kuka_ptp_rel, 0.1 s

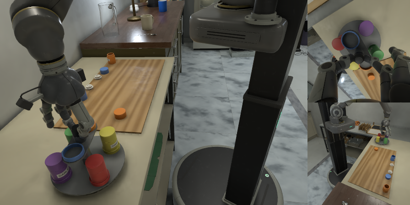R joints -65 50 7 87 -20 51 63, 271 579 162, 0 -1 -100, 100 -4 0, 25, tips 0 -25 175, 30 95 176, 0 23 177, -30 95 176. Torso joints 910. Base. Camera -182 800 533, 52 -64 -56, -81 -58 -8

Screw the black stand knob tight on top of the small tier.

PTP_REL {A1 -1.82, A2 -0.03, A3 -2.64, A4 -0.01, A5 3.10, A6 -0.07, A7 9.63}
GRIP(10.1)
